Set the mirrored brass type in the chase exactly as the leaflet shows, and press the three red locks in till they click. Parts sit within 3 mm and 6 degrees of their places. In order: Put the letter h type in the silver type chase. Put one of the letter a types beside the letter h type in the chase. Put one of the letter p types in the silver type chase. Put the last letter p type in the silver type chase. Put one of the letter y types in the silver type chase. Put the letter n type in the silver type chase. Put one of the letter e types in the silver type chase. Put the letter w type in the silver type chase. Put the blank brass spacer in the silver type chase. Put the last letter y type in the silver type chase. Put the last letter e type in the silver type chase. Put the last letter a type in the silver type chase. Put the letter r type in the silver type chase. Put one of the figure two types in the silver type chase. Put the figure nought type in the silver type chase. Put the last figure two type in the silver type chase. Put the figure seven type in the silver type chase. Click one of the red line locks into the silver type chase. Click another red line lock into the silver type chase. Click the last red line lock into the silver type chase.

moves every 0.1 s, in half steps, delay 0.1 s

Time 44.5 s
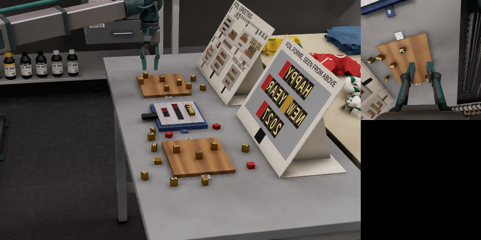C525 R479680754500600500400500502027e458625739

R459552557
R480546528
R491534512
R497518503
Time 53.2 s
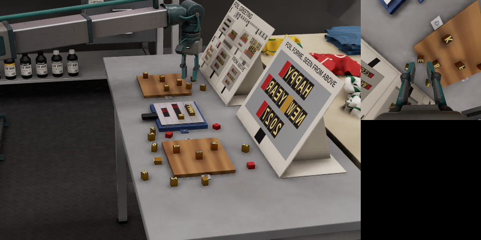C525 R515688753500600500407500537027e493632742

hold
hold
hold
R500508500
R500518500
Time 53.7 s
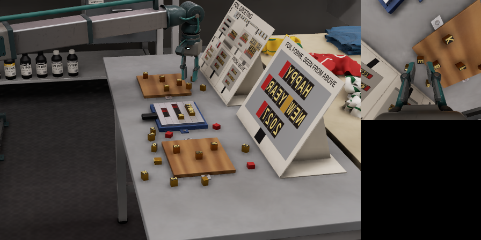C525 R515689753500600500407500537027e493633742

R500524500
R500524500
R500518500
R500512500500500500480
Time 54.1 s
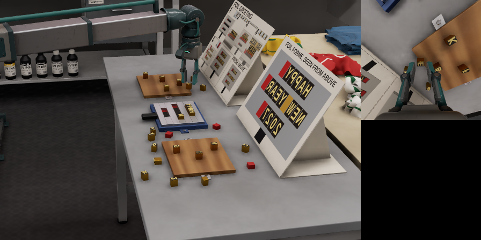C525 R515693753500600500407500537027e493636742

hold
hold
hold
hold
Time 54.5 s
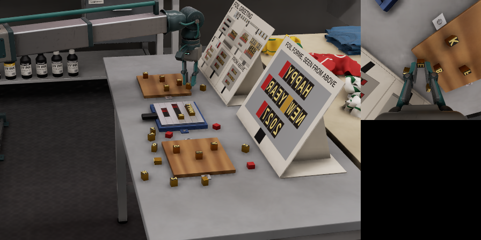C525 R515694753500600500407500537018e493637742

hold
R500498500
R500486498
R501472496
R499446485500496500500
R496428469500492500500
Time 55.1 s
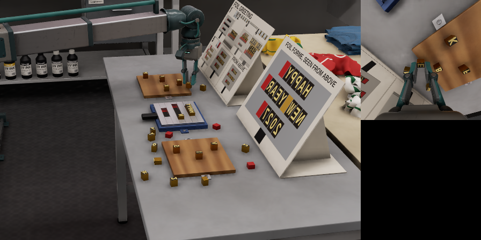C525 R515692753500600500407500537017e493636742

R491426435500484500500
R486438401500476500500
R480464371500468500500
R480484355500462500500
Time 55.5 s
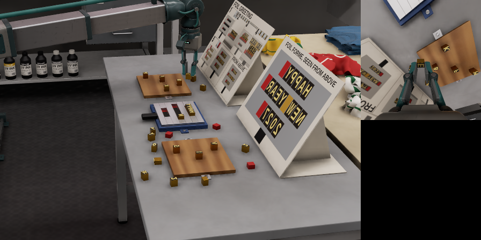C525 R514681744500600500405500530017e492626734

R477496346500460500500
R478500342498460500500
R479502340498460500500
R478506344498460500500
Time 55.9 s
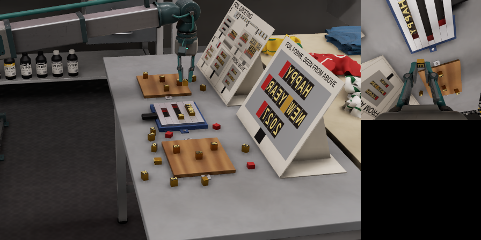C525 R511679719500600501400500508017e487624711

R479520357500462500500
R481538377500468500500
R488552414500478500500
R493556447498486500500
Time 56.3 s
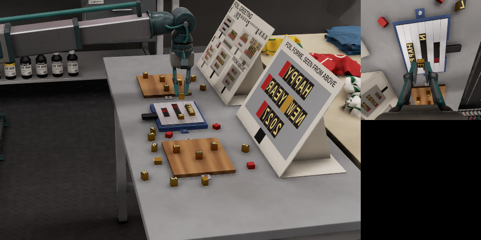C525 R507681695500600501401500486017e483627689

R497544477
R500530492
R500516498500500500500
hold
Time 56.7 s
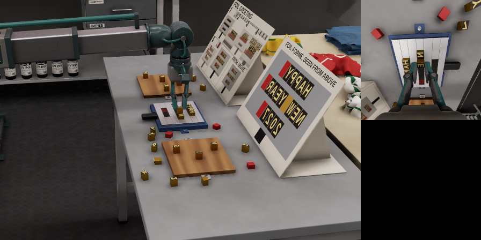C525 R506689688500600500402500480017e482634684

hold
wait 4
R500502498
R501506494
R501508494
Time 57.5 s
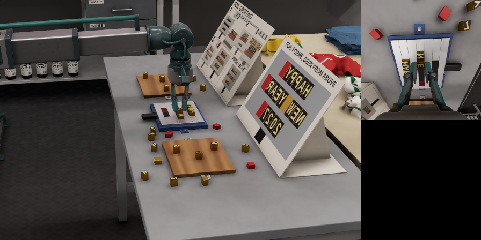C525 R507690688500600500402500480017e482634683

R501510496
R500512498
R500512498
R501512496
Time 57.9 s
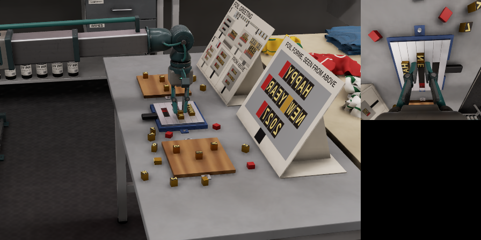C525 R507692687500600500402500480017e482636683

hold
R500506498
R500502500500500500510
hold
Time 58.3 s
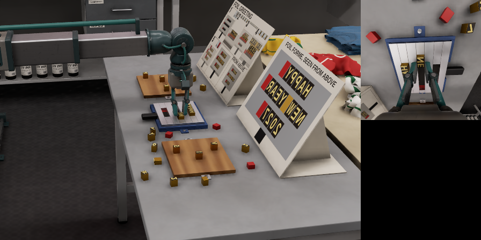C525 R507694687500600500402500480017e482637682

hold
hold
hold
hold
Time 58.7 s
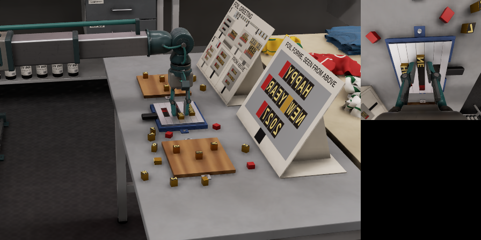C525 R507694687500600500402500480027e482637682

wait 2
R498486498
R499470496
R495440485500506500500
R492418470500512500500
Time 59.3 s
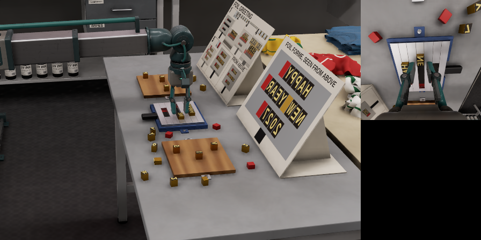C525 R507691686500600500402500480027e482636682

R485418437500526500500
R475432405500538500500
R466460372500550500500
R460482352500558500500
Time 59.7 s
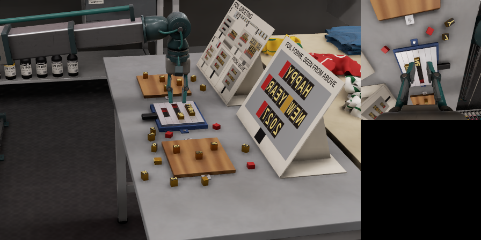C525 R504678675500600500400500496027e480625675

R456494341500562500500
R457500338500564500500
R457500336500564502500
R457500336500564502500
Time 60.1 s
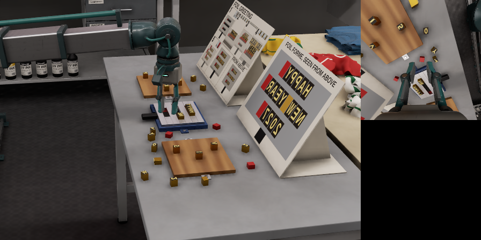C525 R497677649500600501405500531027e473623652

R457500336498564502500
R455500337498564500500
R455502337498564500500
R456508341500562500500
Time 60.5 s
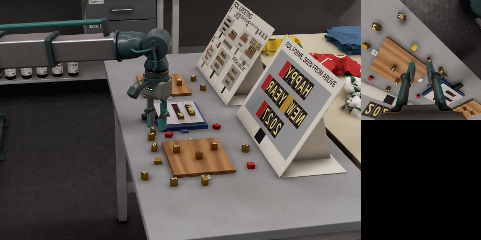C525 R490677622500600500423500563027e466623629

R463530357500556500500
R468552381500546500500
R479568418498532502500
R488572452498518502500
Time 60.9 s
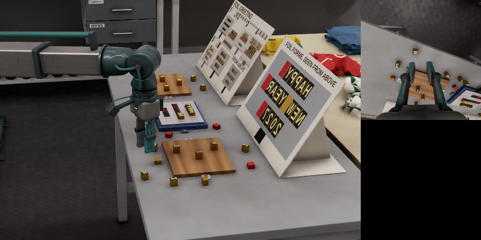C525 R484682599500600501446499584027e460626608

R494556478
R497538493
R498520498
R500510500
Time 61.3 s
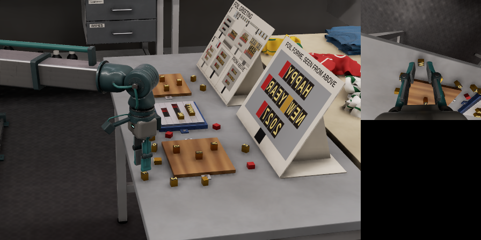C525 R482691595500600500450500587027e459635602

hold
hold
R500502500500502500500
hold
hold
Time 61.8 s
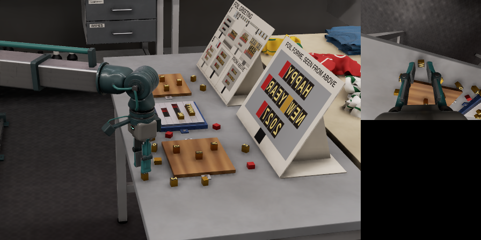C525 R482692595500600500451500587027e459636603

hold
R500508502
R500516502
R500522502
R500522500
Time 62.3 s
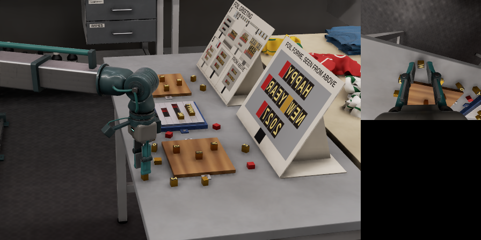C525 R482694595500600500451500587027e459637603

R500516500
R500510500500500500480
hold
hold
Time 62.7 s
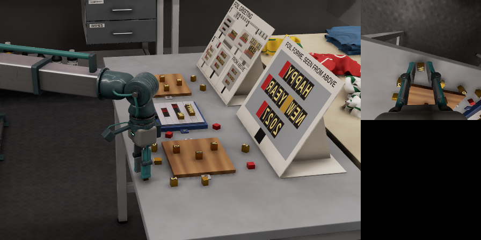C525 R482696595500600500451500587024e459640603

hold
R500498500
R500488500
R502472502500502500500
